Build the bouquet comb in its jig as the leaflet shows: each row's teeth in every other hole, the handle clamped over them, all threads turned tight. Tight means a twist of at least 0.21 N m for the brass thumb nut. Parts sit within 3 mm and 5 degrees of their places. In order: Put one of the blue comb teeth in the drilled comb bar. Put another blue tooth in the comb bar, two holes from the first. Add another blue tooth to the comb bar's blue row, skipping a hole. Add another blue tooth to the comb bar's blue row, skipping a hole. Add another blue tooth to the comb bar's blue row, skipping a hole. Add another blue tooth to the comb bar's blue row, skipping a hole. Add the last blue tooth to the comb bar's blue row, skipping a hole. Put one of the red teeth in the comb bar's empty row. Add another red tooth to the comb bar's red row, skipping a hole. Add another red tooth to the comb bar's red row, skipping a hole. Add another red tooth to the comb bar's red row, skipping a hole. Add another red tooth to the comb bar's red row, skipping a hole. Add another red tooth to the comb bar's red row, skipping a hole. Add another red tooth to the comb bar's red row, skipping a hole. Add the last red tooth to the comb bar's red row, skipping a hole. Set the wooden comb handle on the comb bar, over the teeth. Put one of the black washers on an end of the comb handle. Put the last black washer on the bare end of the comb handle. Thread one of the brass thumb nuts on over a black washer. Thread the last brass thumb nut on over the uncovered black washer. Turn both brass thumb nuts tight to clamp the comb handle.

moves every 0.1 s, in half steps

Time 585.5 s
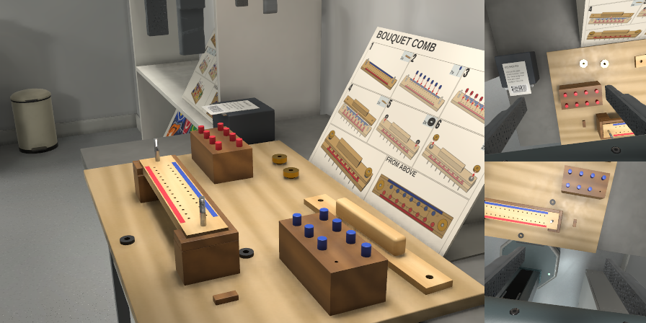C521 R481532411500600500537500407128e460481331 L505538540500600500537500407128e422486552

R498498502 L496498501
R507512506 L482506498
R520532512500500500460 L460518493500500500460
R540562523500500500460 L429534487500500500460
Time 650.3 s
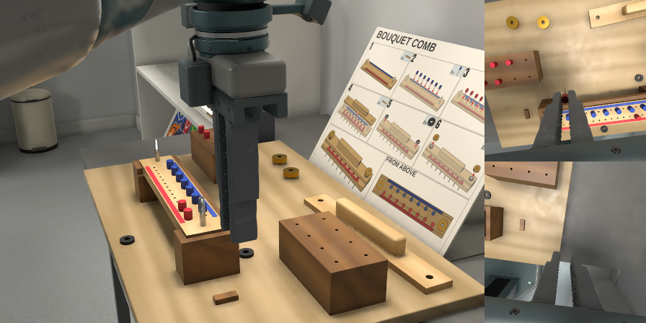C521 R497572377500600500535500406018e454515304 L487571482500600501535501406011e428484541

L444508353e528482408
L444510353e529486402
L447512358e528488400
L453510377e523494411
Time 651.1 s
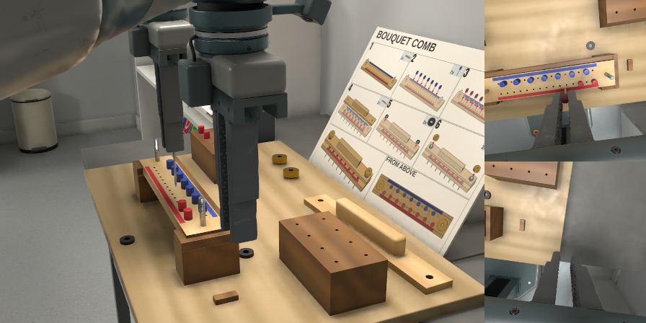C521 R497572377500600500535500406018e454514305 L474574446500600500535500406011e434480517

hold
hold
hold
L500514500
L500532500
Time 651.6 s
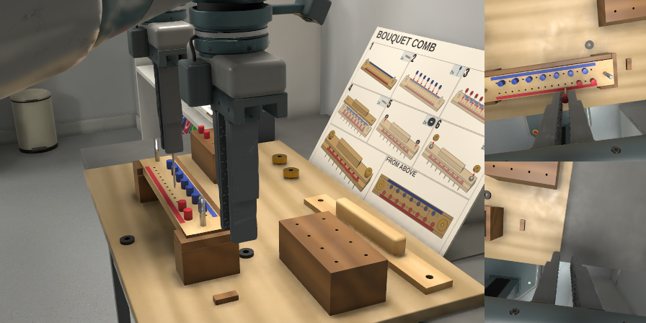C521 R497572377500600500535500406018e454514304 L474574446500600500535500406011e434480516

L500550502
L500562502
L498578502e524536491
L496588501e527542487
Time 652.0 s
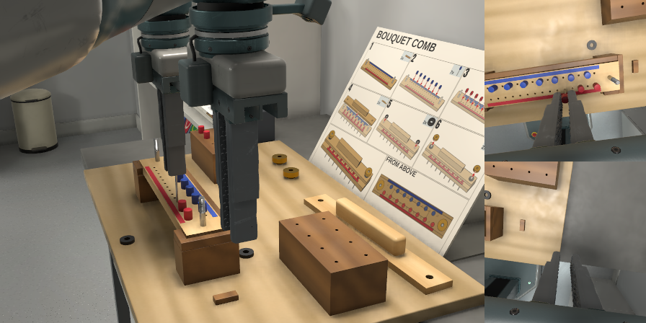C521 R497572377500600500535500406018e454514304 L474584446500600500535500406011e437485516

L494570499e521532488
hold
hold
hold
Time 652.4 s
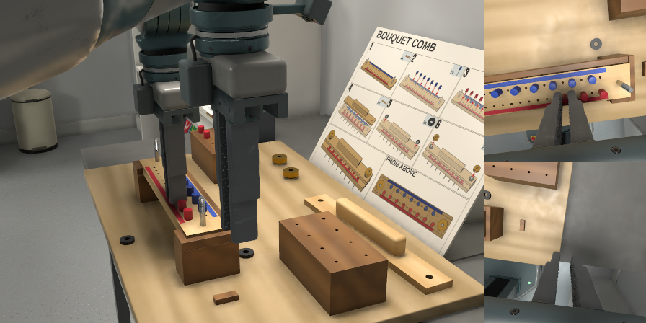C521 R497572377500600500535500406018e454514304 L474593445500600500535500406011e439488514

hold
hold
L496500501500500500510
L496498501500500500507
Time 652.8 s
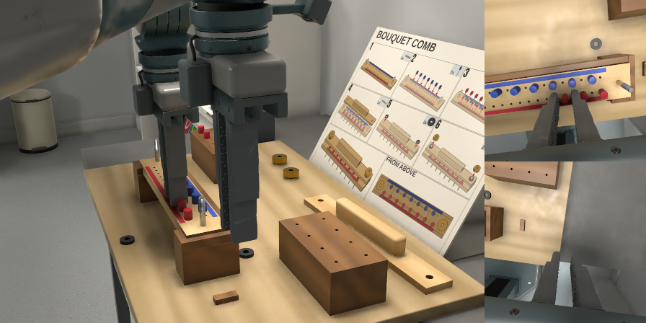C521 R497572377500600500535500406018e454514304 L474593445500600500535500406019e439488514

L498498502
hold
L500482502
L497454503
L500434531
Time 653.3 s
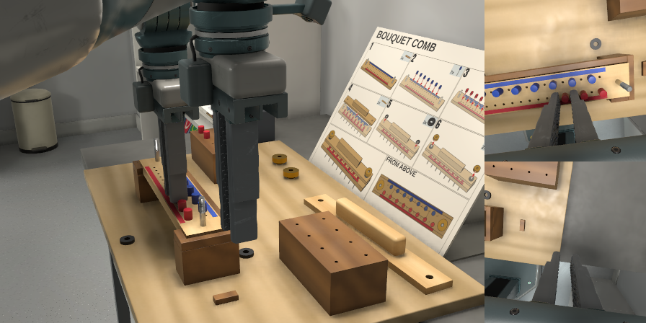C521 R497572377500600500535500406018e454514304 L474591445500600500535500406018e439487515

L502428574e467470567
L505440618e458478599
L509460649e454490619
L510478662e454504625
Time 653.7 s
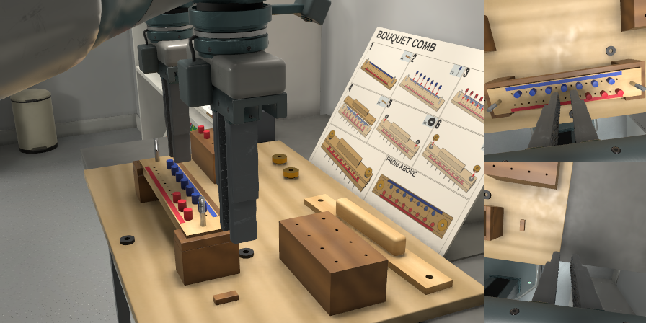C521 R497572377500600500535500406018e454514305 L475581460500600500535500406018e432483529

L512490664e453514623
L509500666e452520617
L509506666e449526612
L509512666e449530606
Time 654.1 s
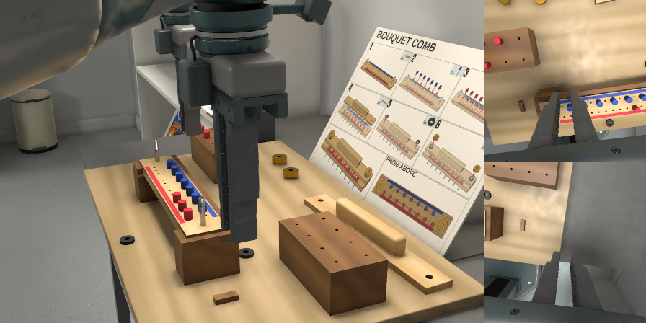C521 R497572377500600500535500406018e454515304 L477580487500600499535499406018e424485549

L509516666e450536600
L510528662e453542592
L509540655e457548585
L507556628e472550565
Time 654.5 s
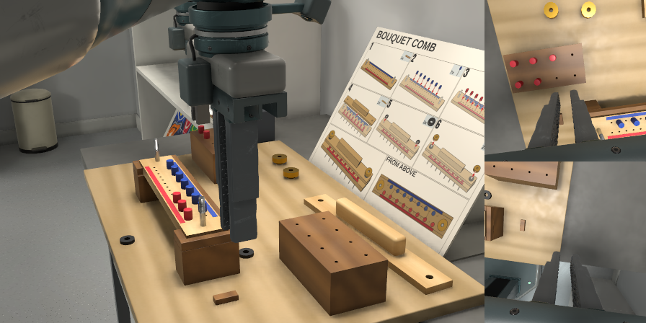C521 R497572377500600500535500406018e454515304 L479584513500600499535499406018e416491565

L503568582e491548541
L500562539e506538518
L499540512e509522504
hold
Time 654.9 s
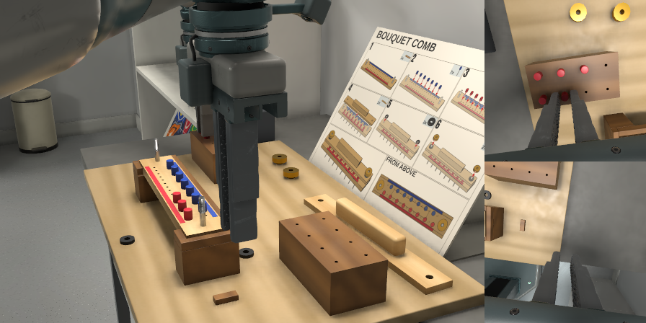C521 R497572377500600500535500406018e454515304 L480594523500600500535500406018e414498570

hold
L496500501
hold
L498498502500500500482
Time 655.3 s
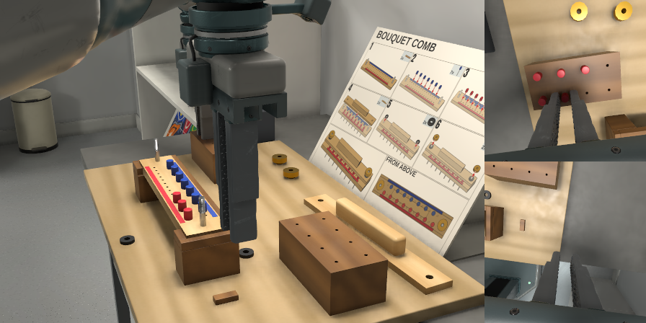C521 R497572377500600500535500406018e454515304 L480595523500600500535500406018e415498570

hold
hold
hold
L498494502
L498470502
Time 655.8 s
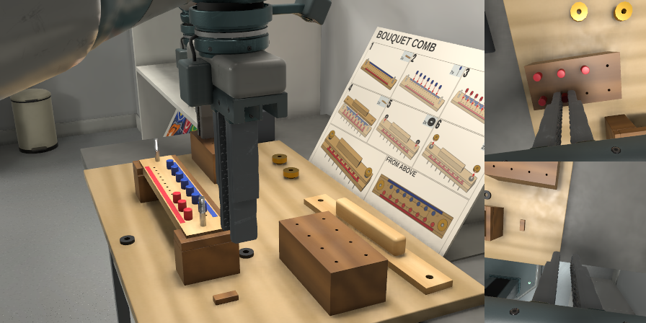C521 R497572377500600500535500406018e454515304 L480595523500600500535500406011e415498570

L498438502
L498396502e477456493
L496372491e474444486
L490382453e491440465
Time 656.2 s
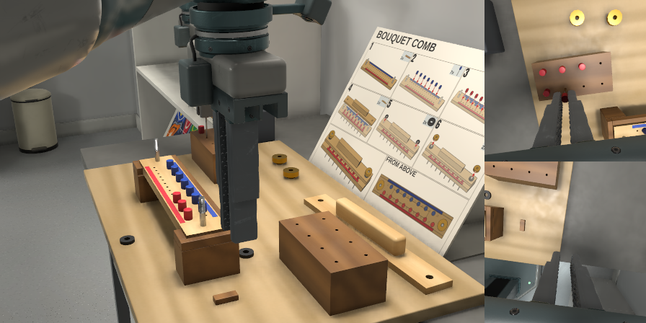C521 R497572377500600500535500406018e454515304 L480581523500600500535500406011e411492569

L483414406e514446446
L480452367e534454428
L478478348e547464416
L477492342e552470409
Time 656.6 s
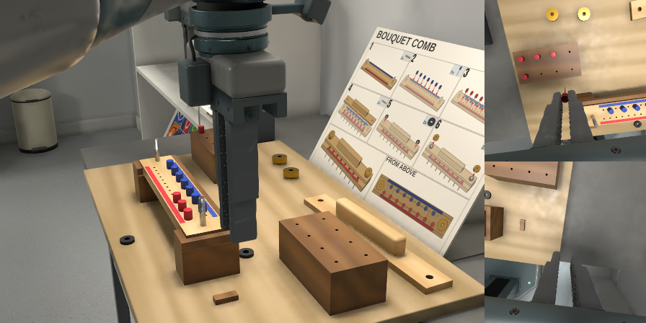C521 R497572377500600500535500406018e454515304 L478571506500600501535501406011e415483559

L475500339e554476403
L473506339e555480399
L473508339e554484393
L475510339e551488386
